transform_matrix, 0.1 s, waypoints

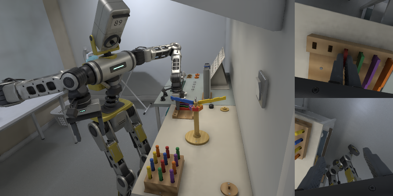R 360 -385 270, 1 -1 -100, -58 -82 0, 74. L 289 286 42, 0 0 -100, -37 93 0, 5. Base. Camera 910 -649 628, -63 66 -40, 76 64 -13
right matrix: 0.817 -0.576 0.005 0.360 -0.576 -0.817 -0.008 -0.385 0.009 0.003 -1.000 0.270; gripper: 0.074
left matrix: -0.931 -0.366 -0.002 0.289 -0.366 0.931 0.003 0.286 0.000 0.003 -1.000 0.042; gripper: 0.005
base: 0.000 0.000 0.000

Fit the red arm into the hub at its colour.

right matrix: 0.816 -0.578 0.002 0.360 -0.578 -0.816 -0.007 -0.385 0.006 0.005 -1.000 0.270
left matrix: -0.931 -0.365 0.008 0.289 -0.365 0.931 0.003 0.286 -0.008 0.000 -1.000 0.049; gripper: 0.000
